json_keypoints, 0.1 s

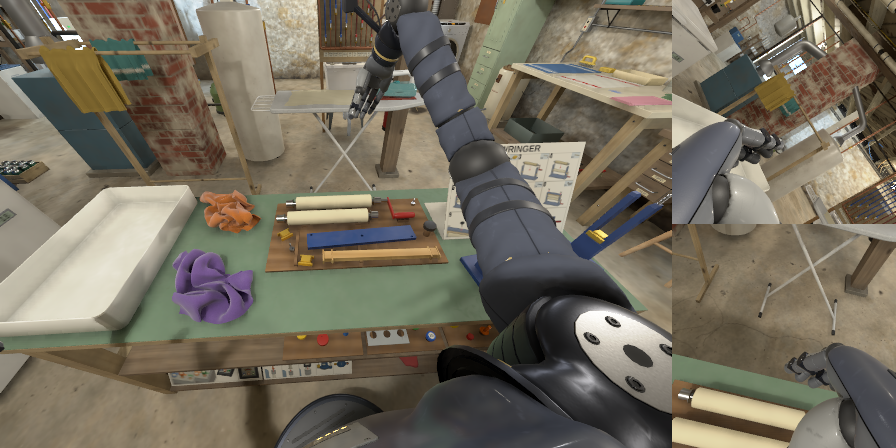R 656 -340 368, -2 45 -89, 82 -50 -28, 96, tips 16 -12 123, 21 106 124, 4 107 125, -12 106 122, -28 105 102. L 413 342 290, 67 -72 17, -73 -68 -3, 96, tips 15 12 123, 21 -106 124, 4 -106 125, -13 -107 122, -28 -104 102. Base. Head -26 46. Camera 123 -35 583, 63 -30 -72, -43 -90 0
{"right": {"points": [658.4, -394.5, 475.3, 608.2, -310.8, 384.6, 703.1, -369.1, 352.3], "thumb": [15.6, -12.3, 123.0], "index": [21.2, 106.0, 124.1], "middle": [4.2, 106.6, 125.5], "ring": [-12.5, 106.4, 121.5], "little": [-28.2, 104.7, 101.9]}, "left": {"points": [332.7, 428.9, 269.6, 370.7, 302.5, 288.5, 455.3, 381.8, 292.1], "thumb": [15.0, 12.0, 123.1], "index": [21.1, -105.6, 124.2], "middle": [4.0, -106.2, 125.3], "ring": [-12.5, -106.9, 121.5], "little": [-28.1, -104.4, 102.2]}, "base": [0.0, 0.0, 0.000], "head": [-0.450, 0.798]}

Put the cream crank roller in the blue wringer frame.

{"right": {"points": [657.9, -395.2, 475.4, 607.8, -311.4, 384.6, 702.7, -369.8, 352.4], "thumb": [15.5, -11.7, 123.0], "index": [21.5, 106.0, 124.7], "middle": [4.2, 106.8, 125.4], "ring": [-12.5, 106.6, 121.4]}, "left": {"points": [332.4, 428.4, 269.8, 370.5, 302.1, 288.7, 455.1, 381.4, 292.4]}, "base": [-0.1, 0.0, 0.088]}
